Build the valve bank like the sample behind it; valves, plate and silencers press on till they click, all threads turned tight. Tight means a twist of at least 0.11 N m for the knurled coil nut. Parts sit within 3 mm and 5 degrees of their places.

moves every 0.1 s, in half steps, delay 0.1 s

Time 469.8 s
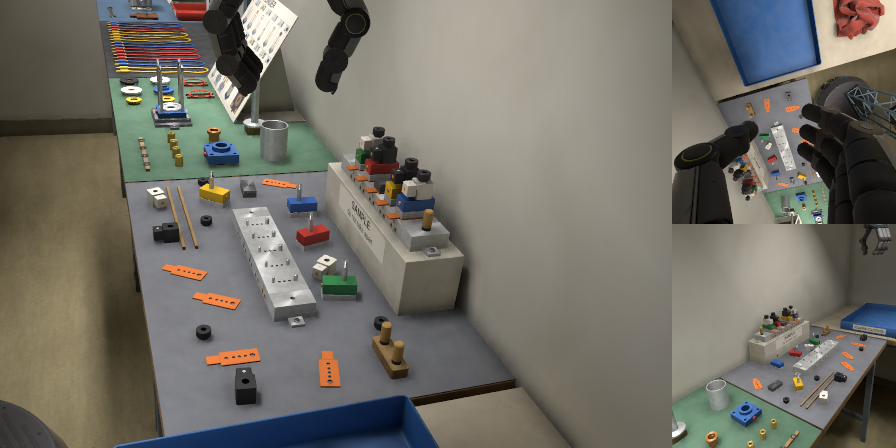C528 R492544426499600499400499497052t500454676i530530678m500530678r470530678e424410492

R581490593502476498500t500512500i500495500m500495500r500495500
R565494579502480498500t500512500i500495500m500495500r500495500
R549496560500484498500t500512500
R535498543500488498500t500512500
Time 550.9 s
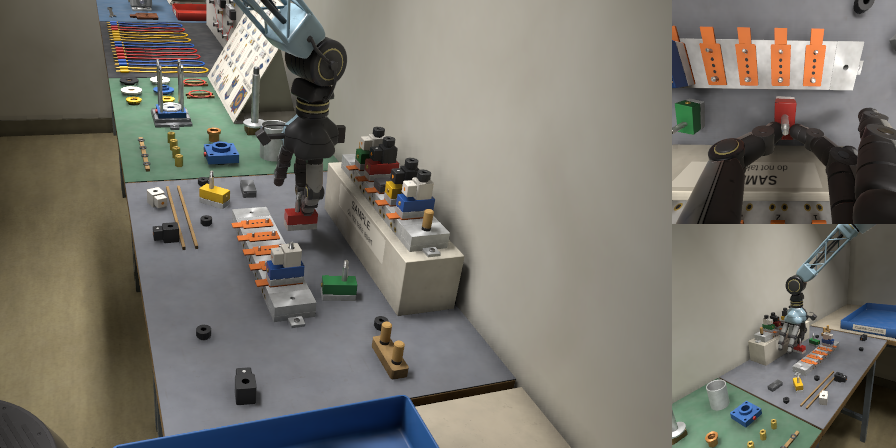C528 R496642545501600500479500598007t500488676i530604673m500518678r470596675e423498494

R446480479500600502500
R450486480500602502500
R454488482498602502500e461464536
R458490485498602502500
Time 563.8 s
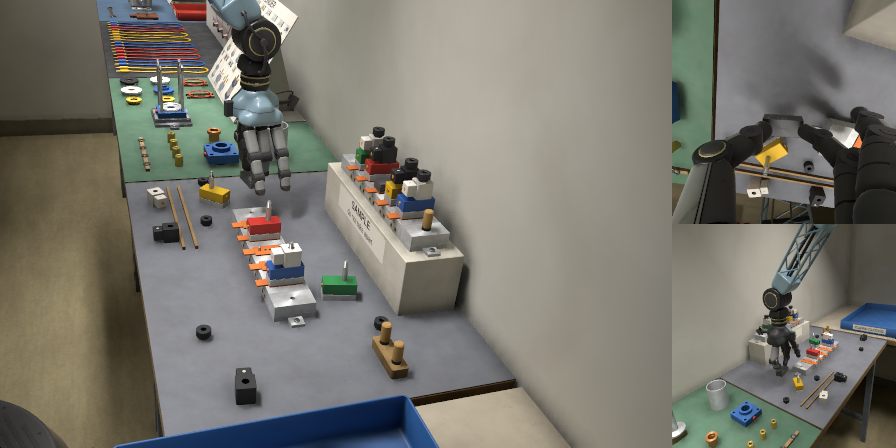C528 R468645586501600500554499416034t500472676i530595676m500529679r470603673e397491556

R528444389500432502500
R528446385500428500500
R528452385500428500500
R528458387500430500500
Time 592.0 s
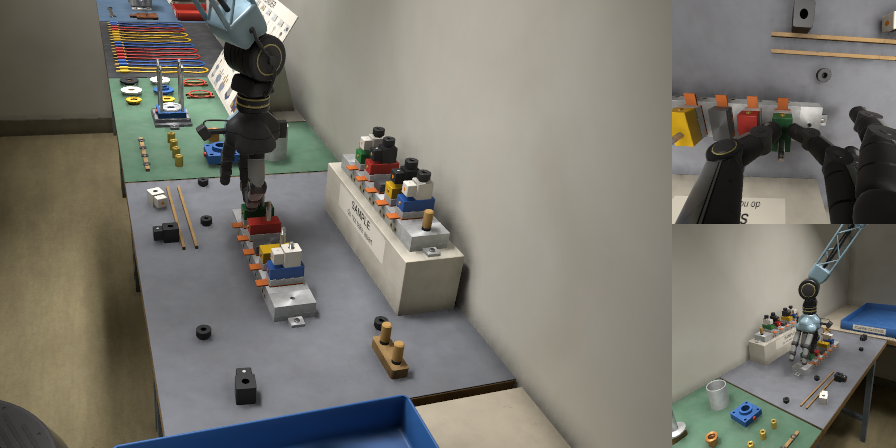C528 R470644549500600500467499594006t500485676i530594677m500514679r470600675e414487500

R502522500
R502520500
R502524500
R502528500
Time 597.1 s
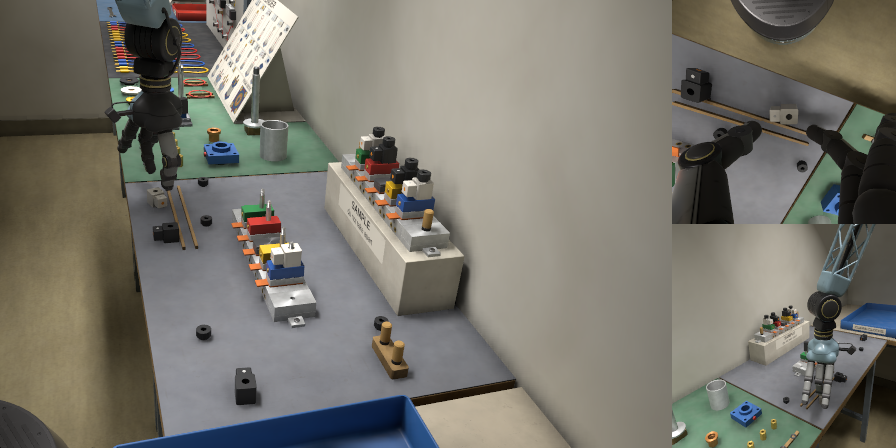C528 R419648576500600500441500581061t500457676i530623658m500541678r470624658e398477526

R496532498500492500500
R496546498500492500500
R496548498500494498500
R496540500
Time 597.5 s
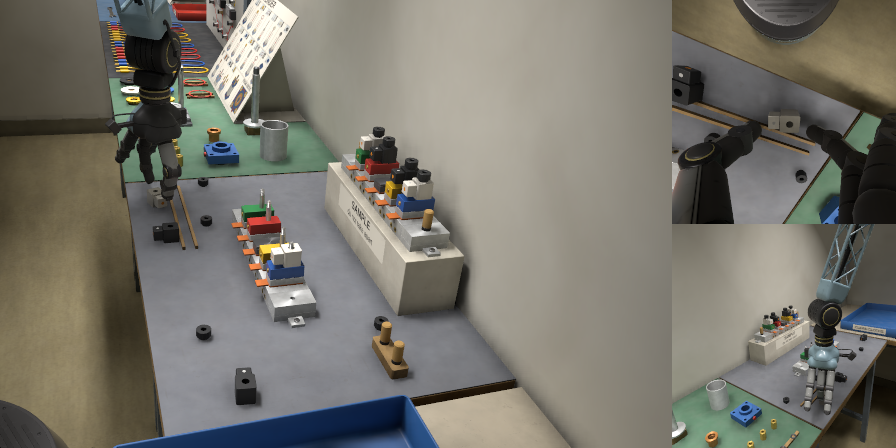C528 R419655576499600500438500578061t500457676i530623658m500541678r470624658e401480529

R498528500
R500514498
hold
hold
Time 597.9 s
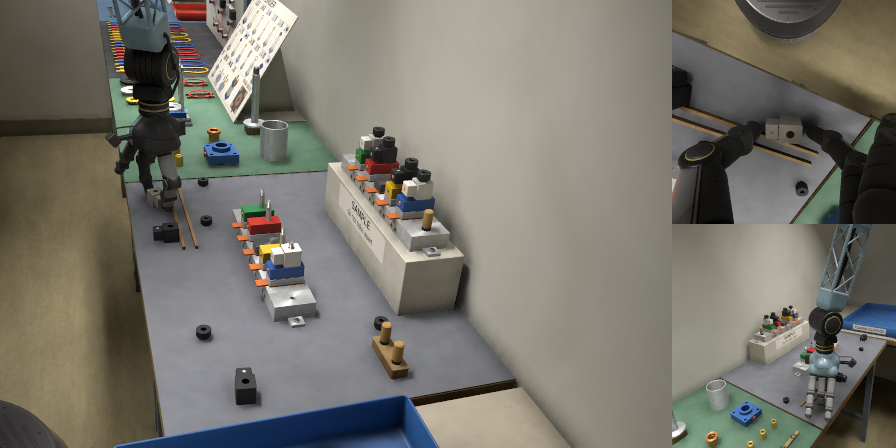C528 R418660576500600500437500578061t500457676i530623658m500541678r470624658e403484535

hold
Rt500502500m500499500
Rt500505500m500495500
R500500500t500505500
Rt500505500m500495500
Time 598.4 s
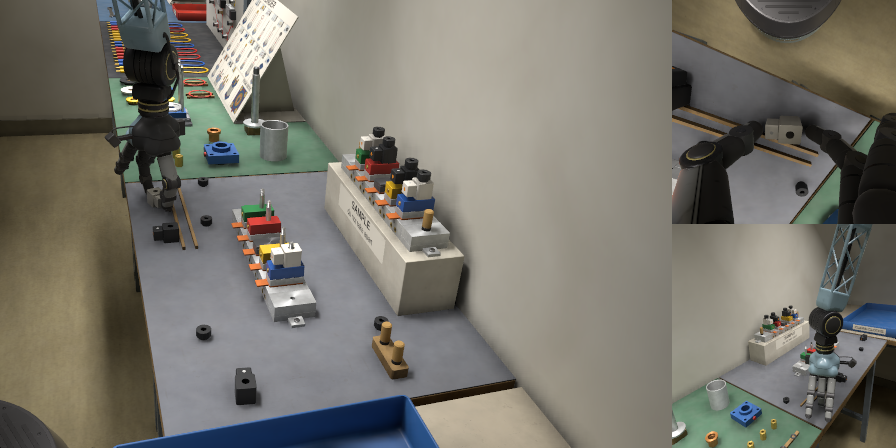C528 R418660576500600500437500578056t500460676i530623658m500539678r470624658e403484535

Rt500505500m500495500
Rt500505500m500495500
Rt500506500m500495500
Rt500501500m500500501
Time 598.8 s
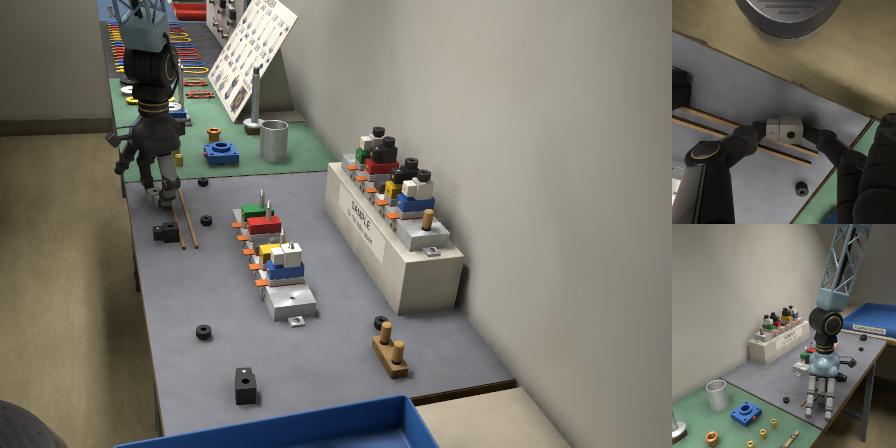C528 R418660576500600500437500578045t500465676i530623658m500533678r470624658e403484535

Rt500506498i500499500m500490498r500499501
Rt500513496i500496503m500480494r500495504
Rt500518494i500493506m500473490r500491507
Rt500517495i500494505m500474491r500492506
Rt500518495i500495504m500473491r500492506
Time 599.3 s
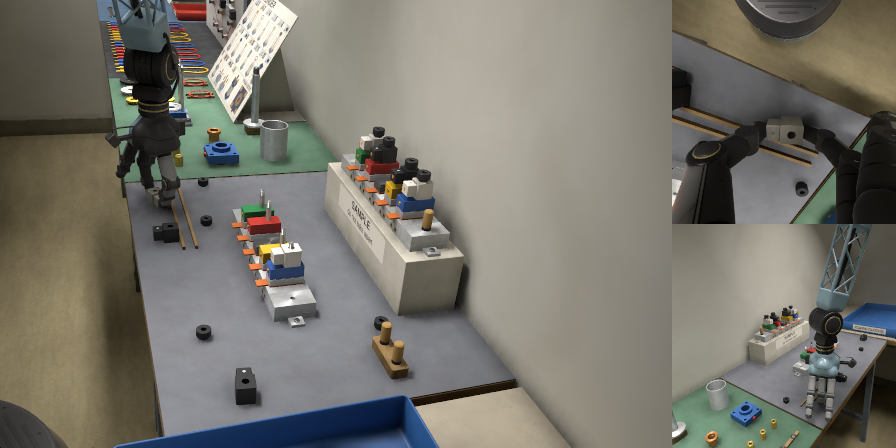C528 R418660576500600500437500578042t500467676i530616665m500532678r470619662e403484535

Ri500495503r500492505
Ri500496503r500492505
R500498500i500496502r500492505
R502486500i500495503r500492505
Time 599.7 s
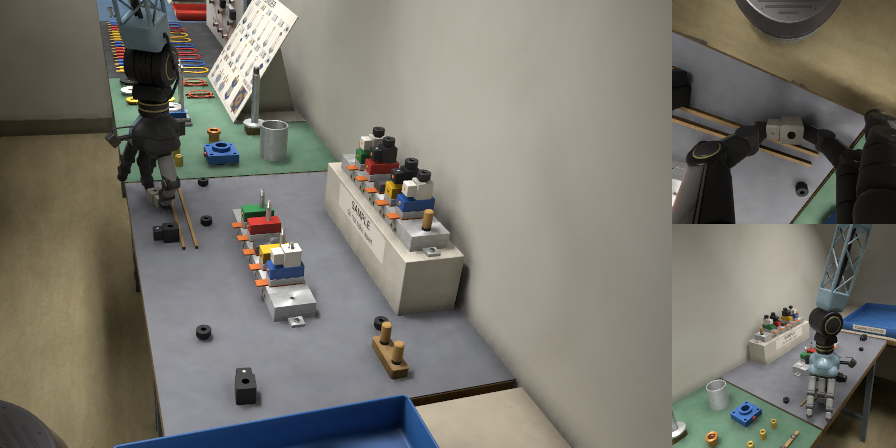C528 R418660576500600500437500578042t500467675i530610669m500532678r470609669e403484535

R504474499500504500500i500497502r500492505
R517464490500518500500i500495503r500493504
R532462484500532502500i500497502
R549460476500548502500
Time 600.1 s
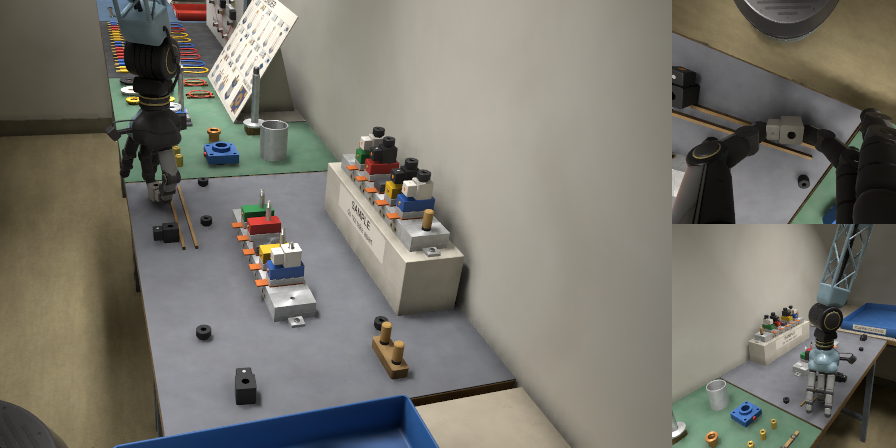C528 R420656575501600500441500581042t500467675i530605672m500532678r470600675e401481531

R562458469500562500500
R575456465500576500500e491484459
R588454458500586500500e495486461
R596452454500592500500
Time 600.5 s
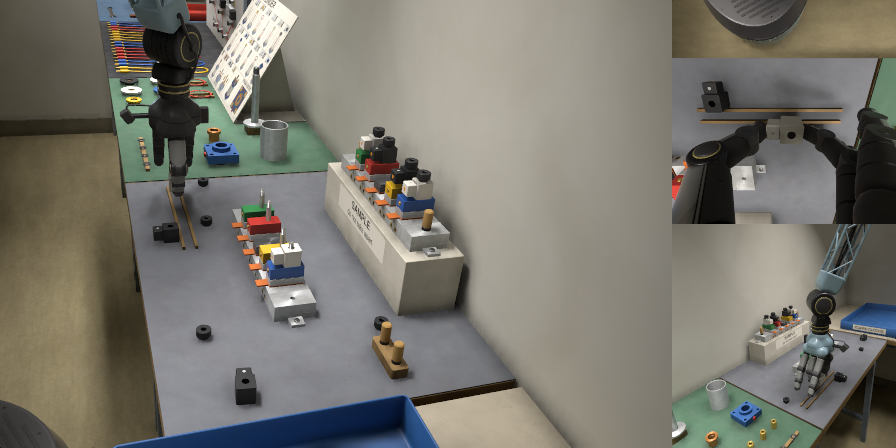C528 R432647570500600500480500598042t500467675i530603673m500532678r470598676e399477523

R596452454500594500500
R594456455500594500500
R594460455500592500500
R586466458500584500500
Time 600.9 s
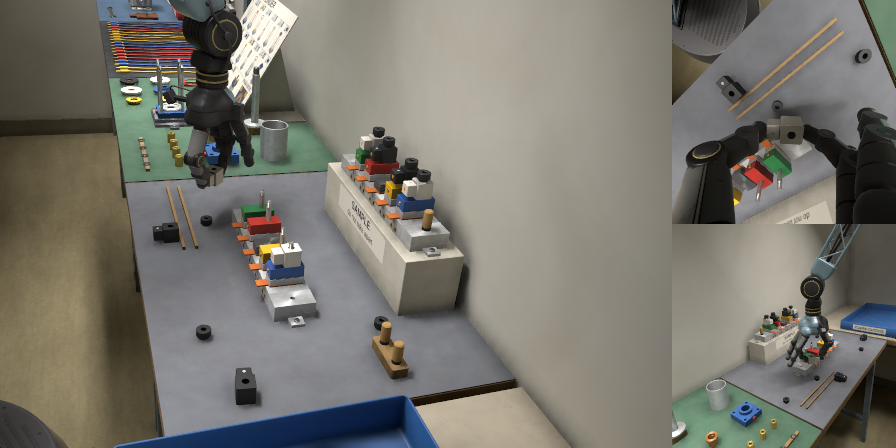C528 R452638560500600500546500589042t500467675i530603673m500532678r470597676e398475518

R575472463498576500500
R562480469498562500500
R551486476498550500500
R538496483500536500500
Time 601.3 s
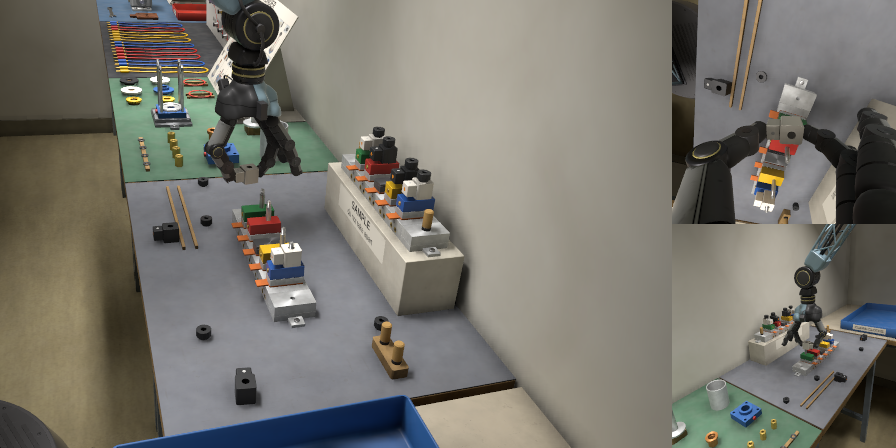C528 R468632552499600500586501551042t500467675i530603673m500532678r470597676e399476519

R526502489500524498500
R511502493500512498500
R502500498
hold
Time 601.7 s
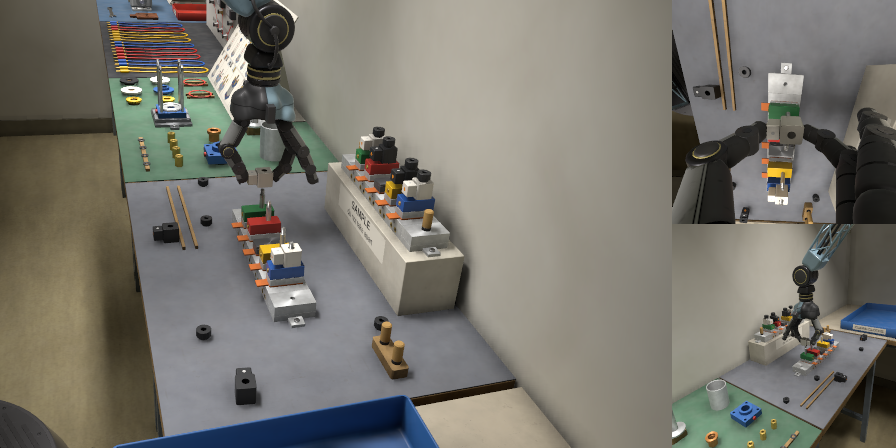C528 R474631550499600500594501533042t500467675i530603673m500532678r470597676e401478520

R500500500
hold
R498502498500500498500
R497506496500502498500
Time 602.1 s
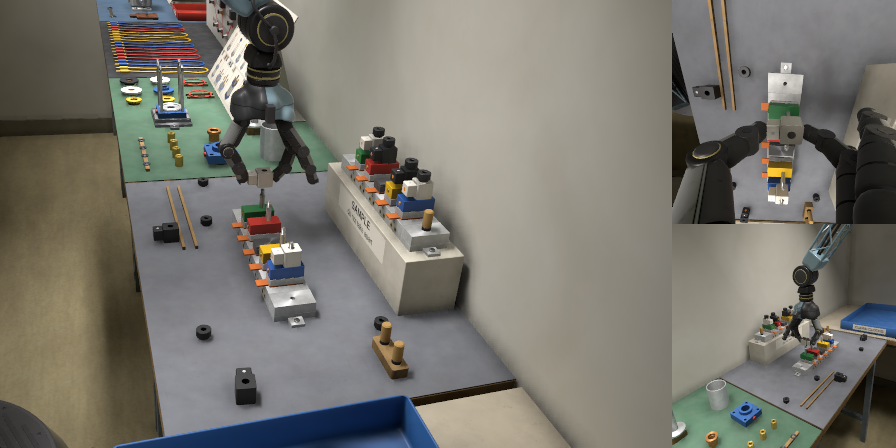C528 R474631550500600500594500533042t500467675i530603673m500532678r470597676e401478520

R497510496
R498510498
R500512498
R500510500
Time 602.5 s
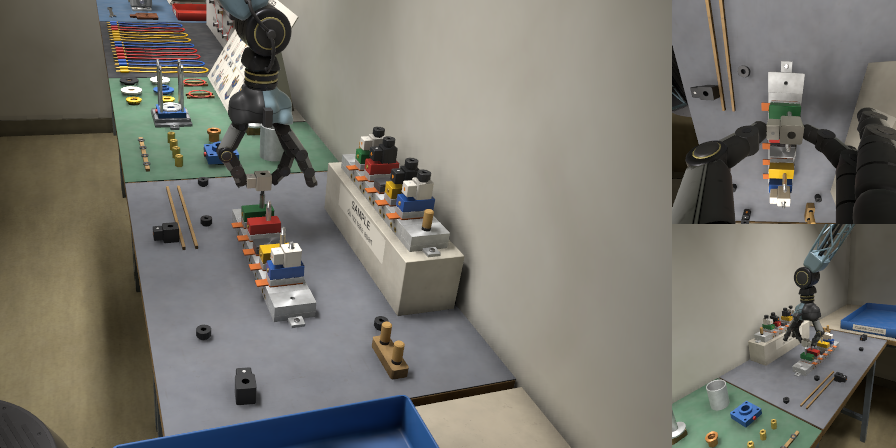C528 R473633549500600500595500533042t500467675i530603673m500532678r470597676e401478520

R500510500
R500510500
R500512500
R500512500
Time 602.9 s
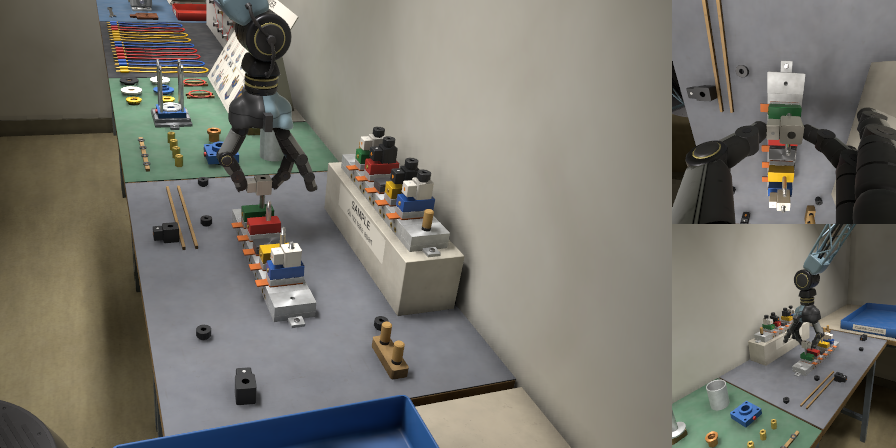C528 R474635549500600500595499533042t500467675i530603673m500532678r470597676e403479520

R500512500
R500510500
R500510500
R500510500
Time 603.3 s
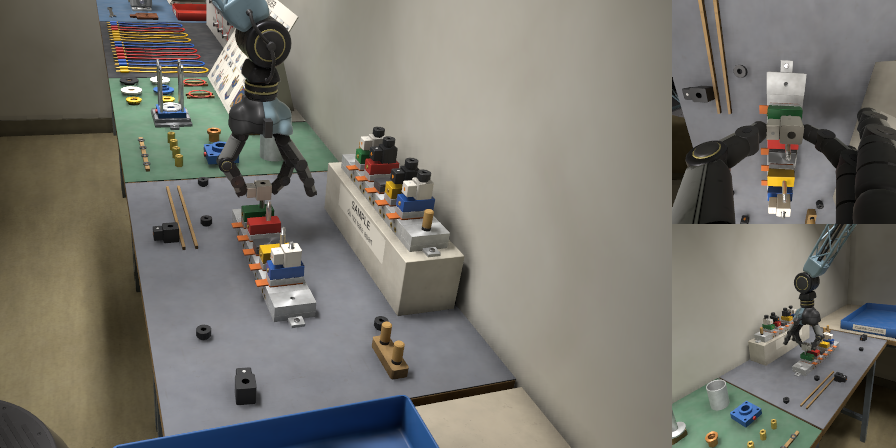C528 R473638549500600500595500533042t500467675i530603673m500532678r470597676e404481521

R500510500
R500510500
R500512500
R500512500
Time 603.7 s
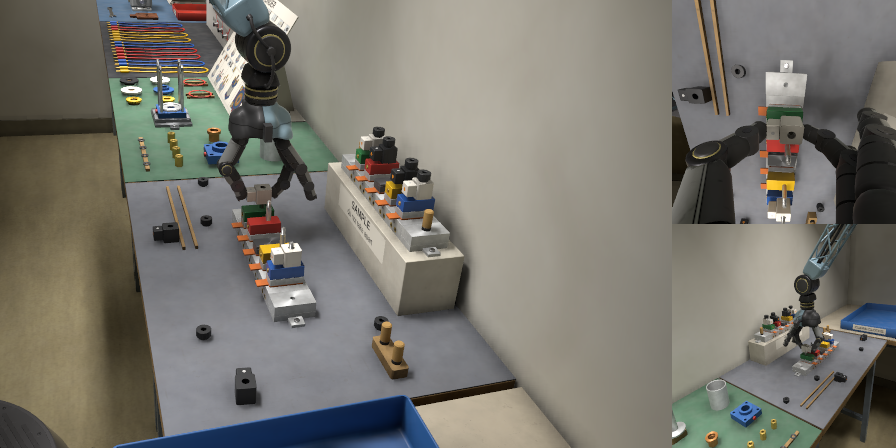C528 R474640549500600500595499533042t500467675i530603673m500532678r470597676e405482521

R500512500
R500510500
R500510500
R500510500
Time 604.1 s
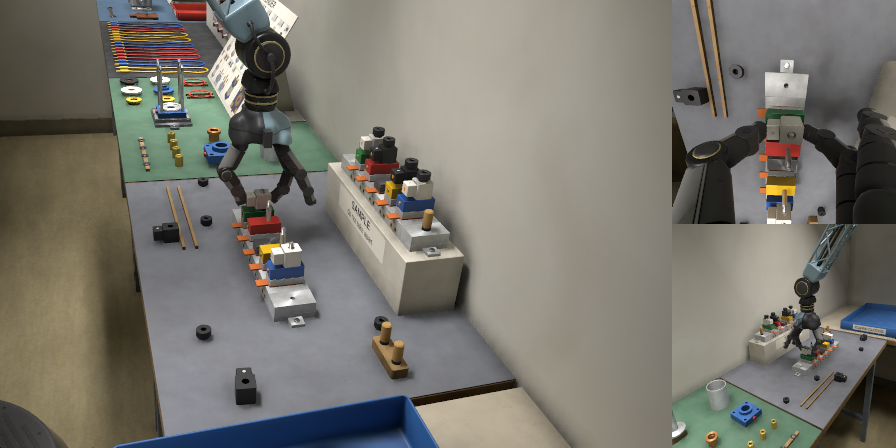C528 R474643549500600500595500533042t500467675i530603673m500532678r470597676e407483522

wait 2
R500502500t500509498m500486496
R500500500t500501500m500499500
Rt500499500m500501500
hold
Rt500499500
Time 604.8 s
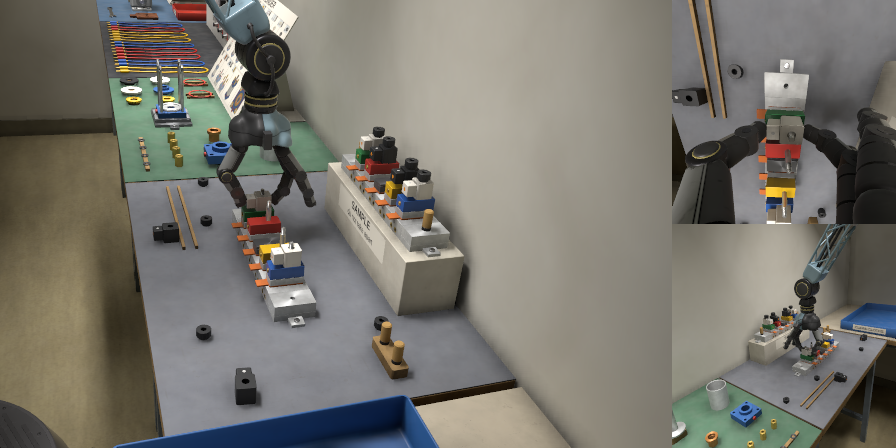C528 R474644549500600500595500533046t500465676i530603673m500534678r470597676e407484522

Rt500499500m500501500
Rt500495500i500501499m500504500r500502499
Rt500493500i500511493m500506500r500514492
Ri500516489m500504500r500517490
Rt500497500i500515489r500515490
R498492500i500510491r500511491
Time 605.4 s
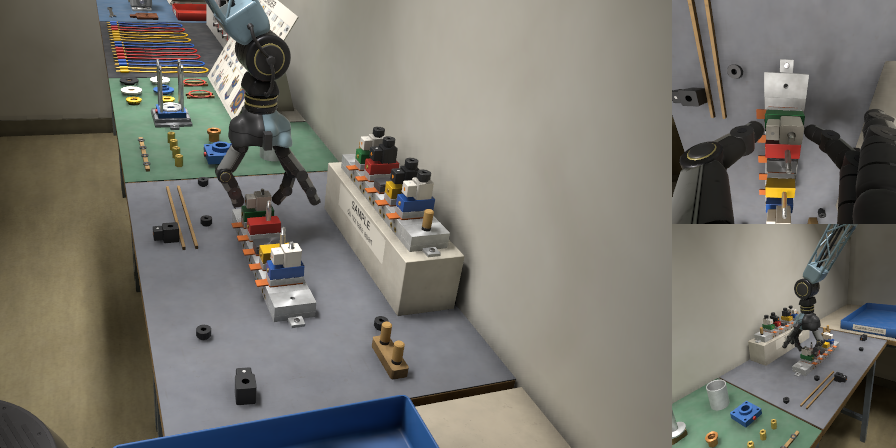C528 R474644549500600500595499533056t500459676i530613667m500539678r470609669e407484522

R498478500i500505495r500510492
R494462499500506500500i500505496r500508493
R486450496500516500500i500505496r500505496
R468452494500534500500
